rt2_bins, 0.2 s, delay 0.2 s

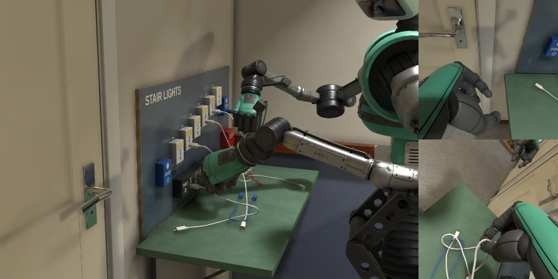R 420 -63 1051, 5 0 -100, -11 99 -1, 0, tips 14 44 124, 19 52 126, 6 45 63, -10 43 56, -22 42 51. L 404 313 1031, 16 -57 -81, -96 -28 1, 14, tips 15 -26 124, 15 -67 126, 7 -43 74, -10 -40 66, -21 -39 60. Base. Camera 102 1349 1389, 29 -93 -23, -95 -30 1

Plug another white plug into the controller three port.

0 127 131 127 128 128 141 255 128 128 128 128 128 128 128 128 128 128 128 128 128 128 128 128 128 128 128 128 128 218 128 128 128 128 128 128 128 128 128 128 128 128 128 128 128 128 128 128
